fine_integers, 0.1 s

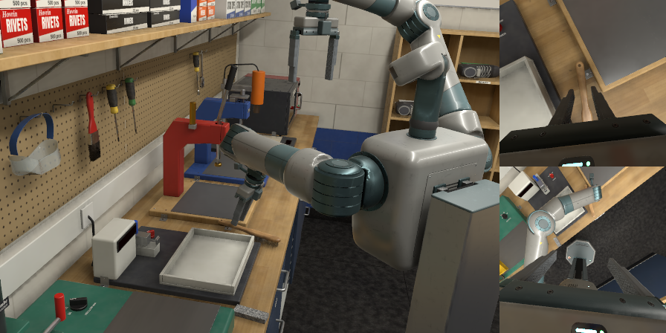R 442 20 1565, 0 0 -100, 0 -100 0, 128. L 775 24 964, 28 14 -95, 45 -89 0, 42. Camera -625 971 1782, 77 -54 -33, -56 -83 6
44221,1964,156463,-31412,-17,27,12800,77516,2421,96443,-29495,-7073,-4670,4187

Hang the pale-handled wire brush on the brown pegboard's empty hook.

44199,1968,156471,-31414,-14,11,12800,75831,1563,95324,-29533,-6959,-4661,3887
